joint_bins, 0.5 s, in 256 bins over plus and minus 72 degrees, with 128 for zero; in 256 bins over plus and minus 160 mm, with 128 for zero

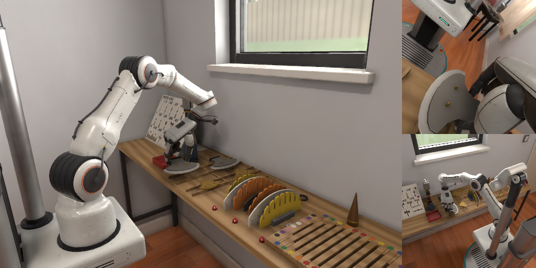R joints -24 40 78 -118 -117 61, 502 278 71, -3 11 -99, -100 8 4, 32, tips 22 31 176, 21 104 178, 9 64 89, -15 61 80, -31 59 72. Torso joints 369. Base. Camera -50 -785 555, 51 81 -29, 84 -55 -4

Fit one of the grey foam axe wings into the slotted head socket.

135 108 159 148 148 113 31 128 128 128 128 128 128 128 128 128 128 128 128 128 128 128 128 128 128 128
